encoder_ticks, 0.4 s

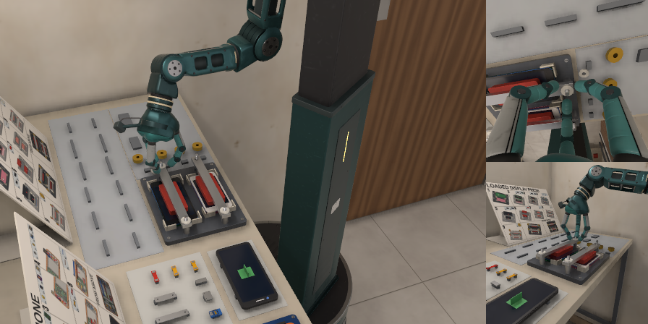R joints -69 -1 98 26 -66 138, 162 341 62, 0 0 -100, 30 -95 0, 31, tips 0 -24 152, 20 12 153, -20 12 152. Torso joints 825. Base. Camera -661 1200 1030, 43 -64 -63, -82 -58 3
1259,2036,3163,2340,1300,3616,31,0,-24,152,20,12,153,-20,12,152,825,0,0,2048

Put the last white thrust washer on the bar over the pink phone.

1261,2065,3197,2272,1196,3697,31,0,-24,152,21,12,153,-21,12,152,825,0,0,2048
